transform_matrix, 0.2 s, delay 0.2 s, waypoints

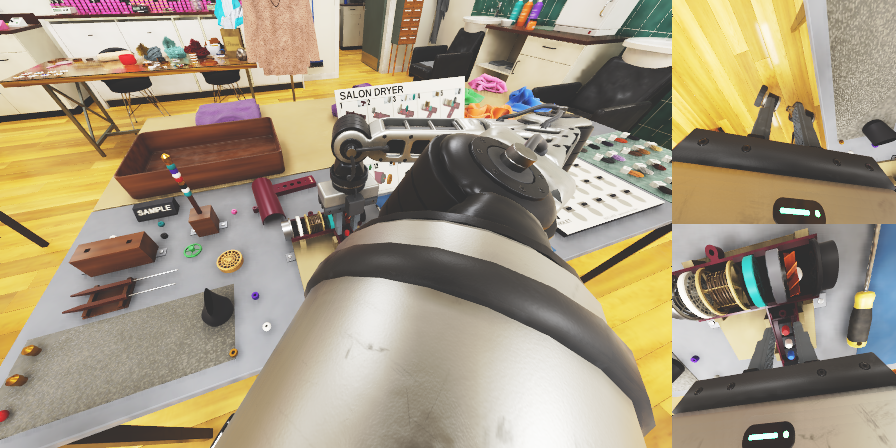R 208 -392 76, 0 0 -100, -69 -72 0, 27. L 367 154 122, 0 0 -100, 25 -97 0, 27. Base. Head -64 47. Camera 75 -71 456, 30 -61 -73, -90 -44 0
right matrix: 0.721 -0.693 0.004 0.208 -0.693 -0.721 0.000 -0.392 0.003 -0.003 -1.000 0.076; gripper: 0.027
left matrix: 0.969 0.248 0.003 0.367 0.248 -0.969 -0.002 0.154 0.002 0.003 -1.000 0.122; gripper: 0.027
base: 0.000 0.000 0.000
head: -1.110 0.820

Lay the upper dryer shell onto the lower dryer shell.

right matrix: 0.938 -0.347 0.004 0.278 -0.347 -0.938 0.001 -0.423 0.003 -0.002 -1.000 0.105
left matrix: 0.968 0.249 0.004 0.367 0.249 -0.968 -0.005 0.154 0.002 0.006 -1.000 0.121
base: 0.000 0.000 0.001
